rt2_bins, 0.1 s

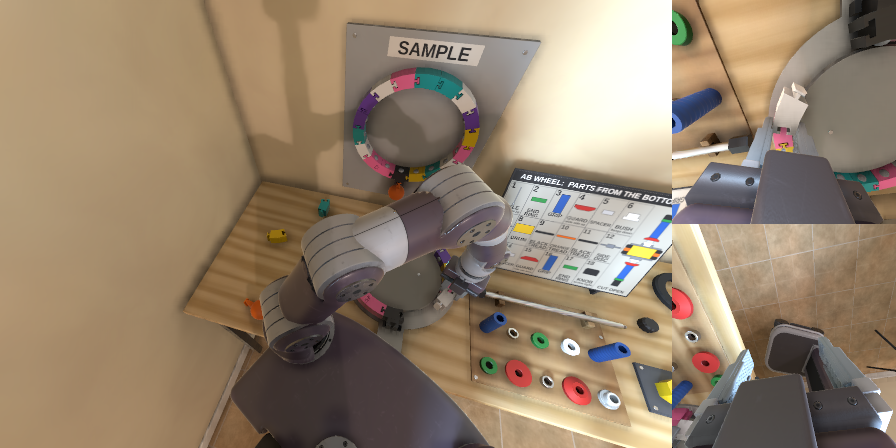R 198 -383 835, 0 0 -100, -90 -43 0, 94. L 418 -20 793, 1 0 -100, -3 100 0, 32. Base. Head 40 54. Camera -2 45 1496, 45 38 -81, 64 -77 0

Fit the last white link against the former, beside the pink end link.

0 128 128 128 128 128 128 0 129 129 126 128 128 128 254 128 128 128 128 128
